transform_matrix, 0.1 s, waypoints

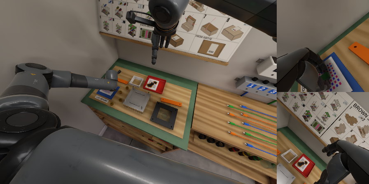R 503 49 453, 0 0 -100, 100 0 0, 96, tips 17 -13 122, 29 106 123, 6 107 125, -18 107 121. L 531 406 40, -1 -1 -100, -14 -99 1, 30, tips 17 -23 124, 26 -70 125, 6 -70 125, -13 -40 66. Base. Head 16 56. Camera 119 20 711, 54 15 -83, 28 -96 0
right matrix: 0.000 1.000 0.000 0.503 1.000 0.000 0.000 0.049 0.000 0.000 -1.000 0.453; gripper: 0.096; thumb: 0.017 -0.013 0.122; index: 0.029 0.106 0.123; middle: 0.006 0.107 0.125; ring: -0.018 0.107 0.121
left matrix: 0.990 -0.143 -0.006 0.531 -0.144 -0.990 -0.006 0.406 -0.005 0.007 -1.000 0.040; gripper: 0.030; thumb: 0.017 -0.023 0.124; index: 0.026 -0.070 0.125; middle: 0.006 -0.070 0.125; ring: -0.013 -0.040 0.066
base: 0.000 0.000 0.000
head: 0.279 0.977

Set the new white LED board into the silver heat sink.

right matrix: 0.000 1.000 0.000 0.503 1.000 0.000 0.000 0.049 0.000 0.000 -1.000 0.454
left matrix: 0.991 -0.135 -0.007 0.530 -0.135 -0.991 -0.001 0.405 -0.007 0.002 -1.000 0.033; thumb: 0.016 -0.024 0.124; index: 0.026 -0.069 0.125; ring: -0.013 -0.041 0.066
base: 0.000 0.000 0.001
head: 0.292 0.973
